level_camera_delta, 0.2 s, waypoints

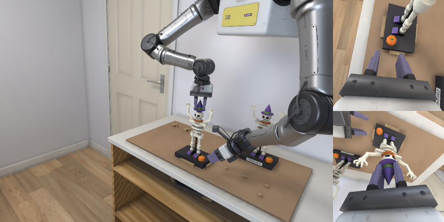R 165 286 952, 0 100 1, -98 0 20, 26. L 233 479 845, -53 71 47, 66 -1 75, 41. Base. Camera 1366, 2 32 95, 100 -5 0

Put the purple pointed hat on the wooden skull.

R500502500499500500474 L500500500 B500500500
